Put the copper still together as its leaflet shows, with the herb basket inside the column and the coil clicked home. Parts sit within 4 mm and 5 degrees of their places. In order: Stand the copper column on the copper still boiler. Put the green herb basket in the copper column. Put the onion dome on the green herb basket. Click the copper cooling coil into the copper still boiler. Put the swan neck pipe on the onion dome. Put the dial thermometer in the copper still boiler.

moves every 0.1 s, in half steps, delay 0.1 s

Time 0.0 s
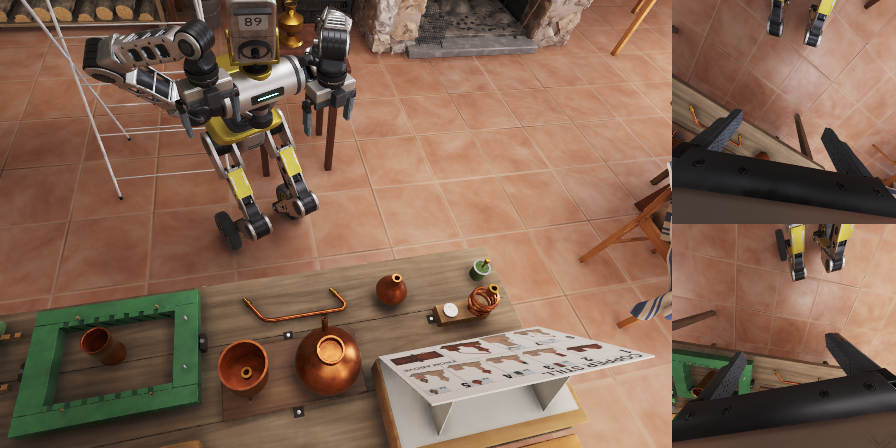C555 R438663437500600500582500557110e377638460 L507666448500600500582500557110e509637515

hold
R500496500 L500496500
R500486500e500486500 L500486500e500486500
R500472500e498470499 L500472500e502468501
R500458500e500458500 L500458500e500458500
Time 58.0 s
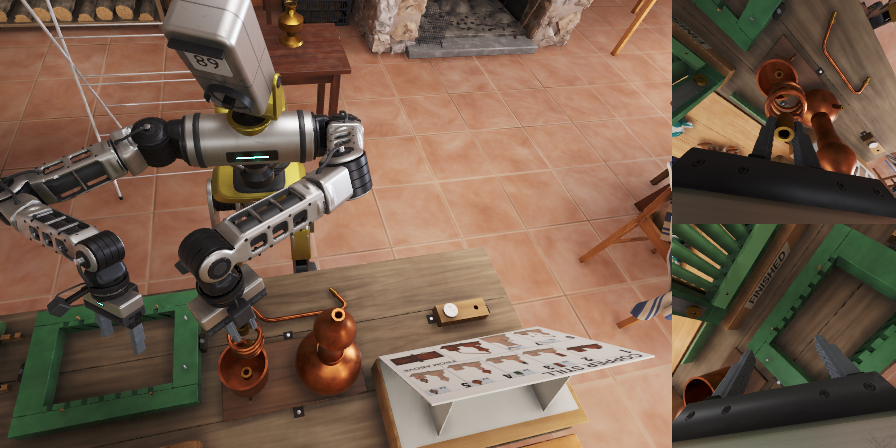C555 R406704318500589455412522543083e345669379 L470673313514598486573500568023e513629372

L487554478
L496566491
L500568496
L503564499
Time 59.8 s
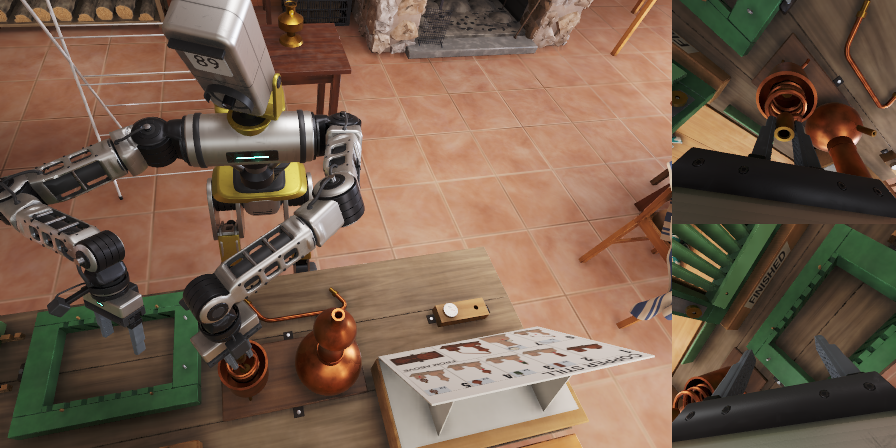C555 R406704318500589455412522543083e345669379 L467698309514598485573500568023e511642367

L500510500
L500512500
L499510502
L499510502
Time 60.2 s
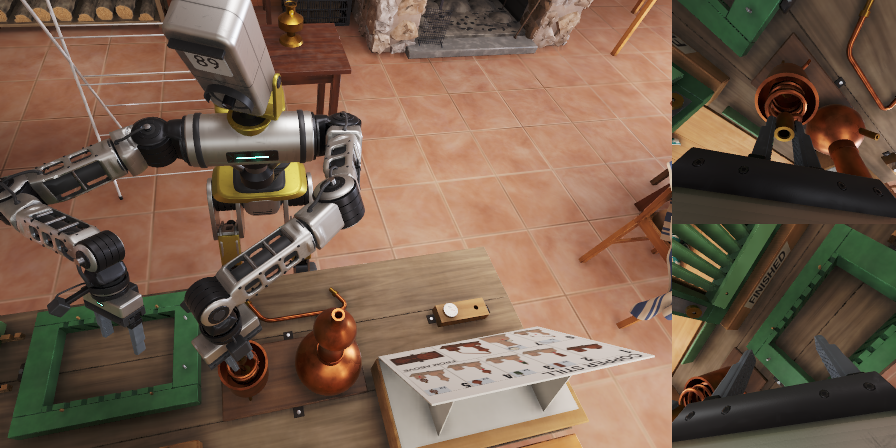C555 R406704318500589455412522543083e345669379 L467701309514598485573500568023e511643367

L502510501
L502510501
L500510500
L500512500
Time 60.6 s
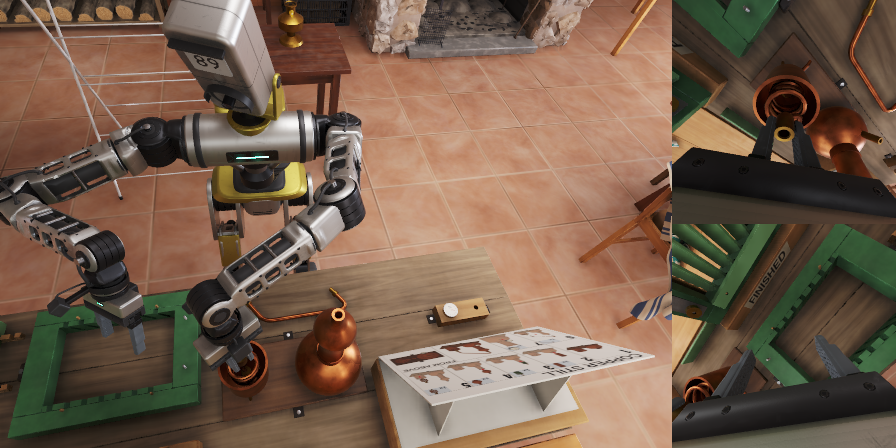C555 R406704318500589455412522543083e345669379 L467703309514598485573500568023e512644366

L500518500500500500500
L500522500
L500528500
L498532499
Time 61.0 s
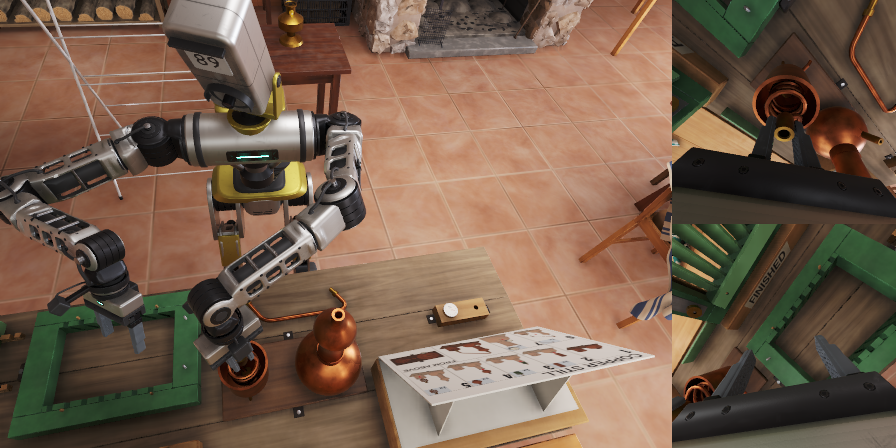C555 R406703318500589455412522543083e345669379 L467704309513598484573501568023e512644366

L500536500
L500540500
L500502496
L501502498
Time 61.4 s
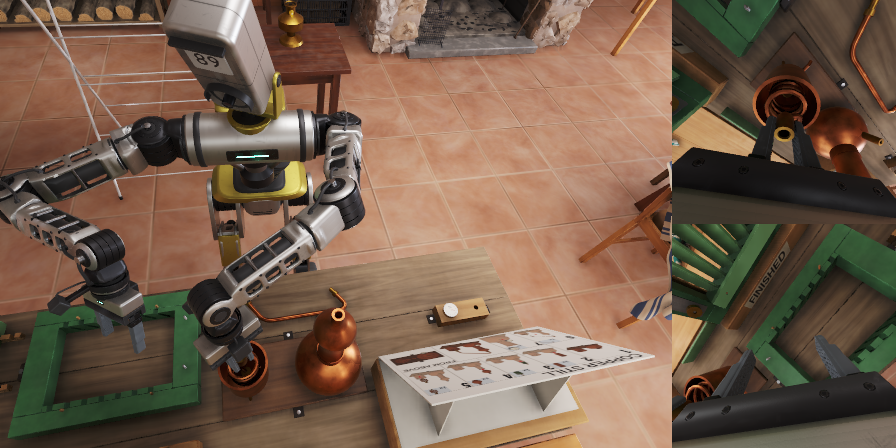C555 R406703318500589455412522543083e345669379 L467704309514598484573501569023e512644366

hold
L501502498500500500500
hold
hold
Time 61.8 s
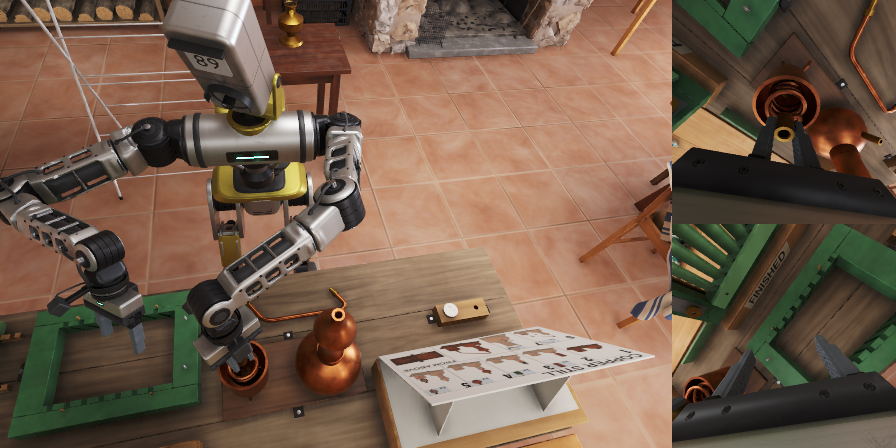C555 R406704318500589455412522543083e345669379 L467704309514598485573500568023e512644366

L500502500
L500498500
L500496500
hold
L500494500
hold
hold
L500498500
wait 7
R500500500500500500471 L500500500500500500539
hold
